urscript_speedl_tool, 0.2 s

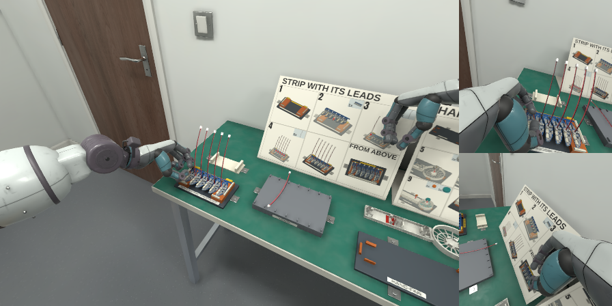R 438 329 480, -22 95 -22, -22 17 96, 15, tips 21 40 153, 30 75 154, 6 75 154. L -125 475 516, 70 70 -11, -16 0 -99, 4, tips 24 -40 133, 27 -76 135, 9 -54 93. Base. Camera 526, 0 61 79, 100 0 0

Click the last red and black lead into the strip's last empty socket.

speedl(in_tool([0.000, 0.000, 0.000, 0.00, 0.00, 0.00]), a=5) # right
rq_move(225) # right
set_thumb([0.000, 0.000, 0.000]) # right
set_index([0.000, 0.000, 0.000]) # right
set_middle([0.000, 0.000, 0.000]) # right
speedl(in_tool([0.018, 0.019, -0.089, 0.06, -0.16, -0.06]), a=5) # left
rq_move(246) # left
set_thumb([0.000, 0.000, 0.000]) # left
set_index([0.000, 0.000, 0.000]) # left
set_middle([0.000, 0.000, 0.000]) # left
set_base([0.000, 0.000, 0.00])
